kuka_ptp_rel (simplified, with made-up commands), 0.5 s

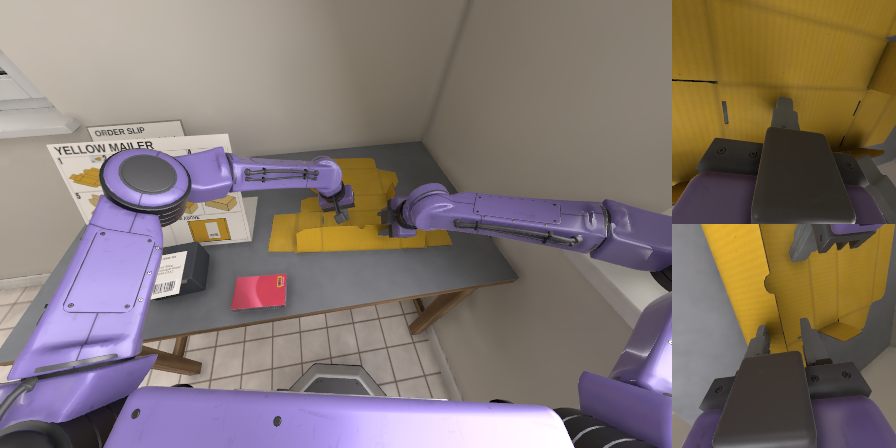R joints 110 50 63 120 -93 -59 -4, 524 -117 68, 47 25 -84, 86 5 50, 45. L joints 108 11 53 76 -46 -52 68, 596 -8 17, 19 -27 -94, 1 -96 28, 0. Torso joints 636. Base. Camera 122 3 565, 62 2 -78, 4 -100 0

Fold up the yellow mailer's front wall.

R: PTP_REL {A1 1.91, A2 2.35, A3 -0.29, A4 3.18, A5 2.13, A6 -3.09, A7 6.27}
R: GRIP(42.0)
L: PTP_REL {A1 0.06, A2 -0.01, A3 -0.01, A4 0.06, A5 -0.01, A6 0.00, A7 0.07}
